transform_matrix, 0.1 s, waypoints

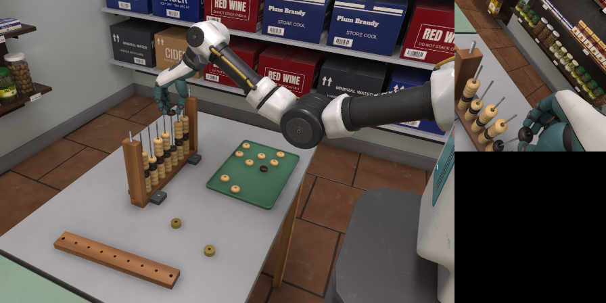R 672 -243 203, 0 0 -100, 90 44 0, 18, tips 15 32 124, 21 66 126, 4 64 125, -12 60 122, -28 62 109. Base. Camera 166 441 650, 36 -74 -57, -88 -46 4
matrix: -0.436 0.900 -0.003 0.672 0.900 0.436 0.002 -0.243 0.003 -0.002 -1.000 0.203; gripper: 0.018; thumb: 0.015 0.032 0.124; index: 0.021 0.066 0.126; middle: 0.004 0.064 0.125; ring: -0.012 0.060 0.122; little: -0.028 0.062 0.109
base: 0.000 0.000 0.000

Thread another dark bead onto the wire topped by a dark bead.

matrix: -0.437 0.899 -0.003 0.671 0.899 0.437 0.006 -0.242 0.007 -0.001 -1.000 0.156; gripper: 0.004; thumb: 0.016 0.041 0.122; index: 0.021 0.059 0.124; middle: 0.005 0.062 0.124
